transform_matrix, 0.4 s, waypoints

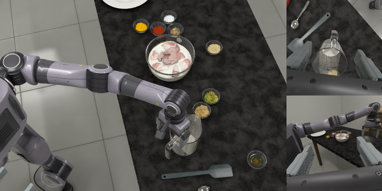R 339 -60 419, -3 100 -7, 100 3 8, 94. L 602 360 219, -2 -10 -100, -97 23 0, 94. Camera 874 -172 1568, -28 40 -87, 85 52 -4
right matrix: -0.084 0.996 -0.025 0.339 0.067 0.031 0.997 -0.060 0.994 0.082 -0.069 0.419; gripper: 0.094
left matrix: -0.228 -0.974 -0.018 0.602 -0.969 0.228 -0.097 0.360 0.099 -0.005 -0.995 0.219; gripper: 0.094

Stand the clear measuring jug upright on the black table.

done
